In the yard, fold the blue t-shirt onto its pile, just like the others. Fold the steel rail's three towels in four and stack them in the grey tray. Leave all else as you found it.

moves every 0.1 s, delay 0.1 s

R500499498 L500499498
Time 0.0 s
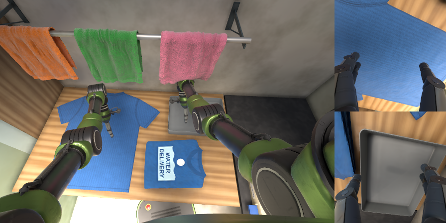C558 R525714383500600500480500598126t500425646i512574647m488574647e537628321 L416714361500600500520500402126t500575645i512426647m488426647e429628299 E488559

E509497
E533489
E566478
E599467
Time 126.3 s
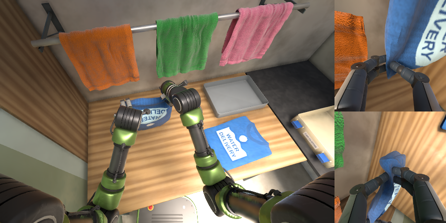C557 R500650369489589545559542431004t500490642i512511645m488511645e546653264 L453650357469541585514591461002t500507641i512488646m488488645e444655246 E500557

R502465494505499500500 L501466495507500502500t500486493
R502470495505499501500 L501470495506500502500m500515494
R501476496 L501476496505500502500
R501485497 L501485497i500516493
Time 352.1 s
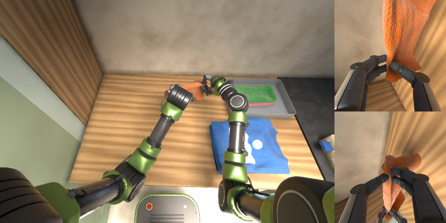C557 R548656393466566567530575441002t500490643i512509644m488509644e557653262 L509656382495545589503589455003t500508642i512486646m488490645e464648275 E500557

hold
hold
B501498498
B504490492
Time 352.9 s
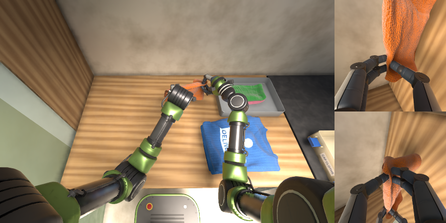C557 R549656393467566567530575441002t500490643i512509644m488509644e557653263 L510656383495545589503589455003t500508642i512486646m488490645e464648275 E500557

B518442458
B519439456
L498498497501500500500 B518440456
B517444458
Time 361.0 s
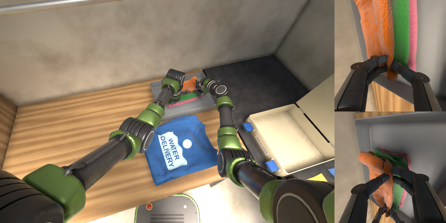C557 R547690414475584549538555425001t500491643i512510645m488510645e558645287 L508693404496581558505558419003t500509643i512487646m488491644e473625307 E500557

R502503490 L502503490
R502502490t500512494i500490496m500489495 L501502490t500488494i500513494m500509496
R502501492t500499499i500501499m500501499 L501502491t500501499i500502498m500498500
R501501494t500487502i500511501m500511501 Lt500513503i500492501m500488502
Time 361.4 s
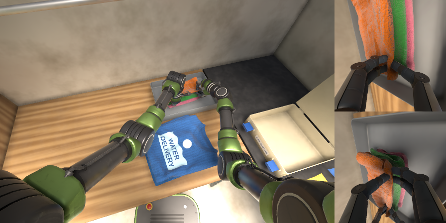C557 R548691411475584549538555425002t500491643i512510645m488510645e558646285 L509694401496581558505558419003t500509643i512487646m488491644e473628305 E500557

Rt500484503i500513502m500514502 L500500496t500515503i500489501m500486502
Rt500484503i500513502m500513502 Lt500515503i500489501m500486502
R499498498t500492501i500507501m500506501 L499498498t500508501i500494500m500493501
Rt500498500i500502500m500502500 L499498498t500502500i500498500m500498500
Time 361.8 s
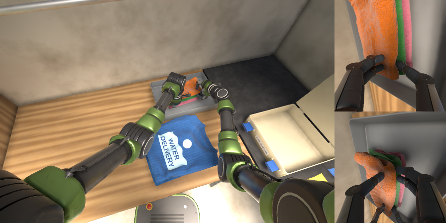C557 R548691410475584549538555425028t500476645i512522647m488522647e558646284 L509694400496581558505558419029t500523646i512477647m488478646e473629304 E500557

Li500501500
R499498498t500501500 L500498498
Rt500501500 L500498498
R500498498
R500498498 L499498498
R500496496 L500496496
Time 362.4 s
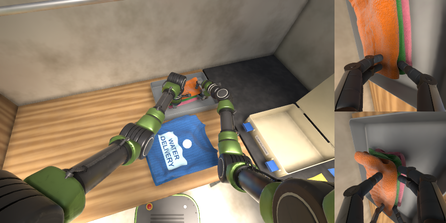C557 R548691410475584549538555425032t500475646i512524647m488524647e558646283 L510694399496581558505558419033t500526646i512476647m488476647e472629304 E500557

R501493493 L500493493
R501488491 L501489490
R502484489t500499500i500501500m500502500 L502484489t500501500i500498500m500498500
R502479489t500491500i500509500m500509500 L502478489t500509500i500491500m500491500
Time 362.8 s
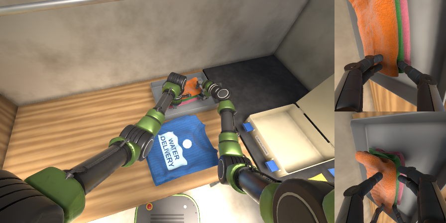C557 R549689408475584549538555425032t500475646i512524647m488524647e558647282 L510692398496581558505558419033t500526646i512476647m488476647e472630302 E500557

R502474489 L502474489
R502468490 L502469490
R502464490 L502464490t500502500
R502462490 L502462490
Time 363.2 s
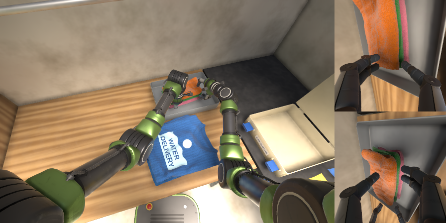C557 R550682405475584549538555425048t500467646i512532647m488532647e558648279 L511685395496581558505558419049t500534646i512468647m488468647e472633300 E500557

R501463490 L501463490
R501471492 L501472492
L500483495
hold
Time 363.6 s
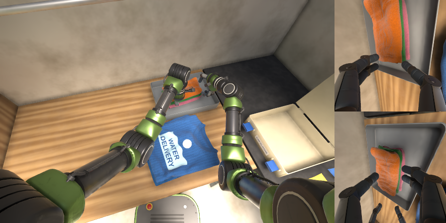C557 R550671403475584549538555425050t500466646i512533647m488533647e558649278 L511674392496581558505558419050t500534646i512467647m488467647e472633299 E500557

hold
hold
hold
hold
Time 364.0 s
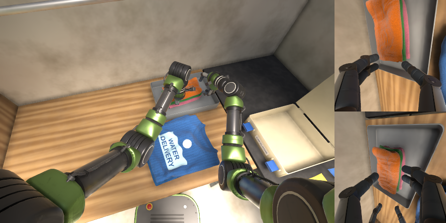C557 R551669402475584549538555425050t500466646i512533647m488533647e559649278 L512672392496581558505558419050t500534646i512467647m488467647e472633299 E500557

hold
R498498499 L498499499
hold
hold
R498499499 L499499499
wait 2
R501491496501500501500 L494495499502500499500
R503482493503501501500 L486492500505501497500
R507471488505501503500 L473488500509501496500
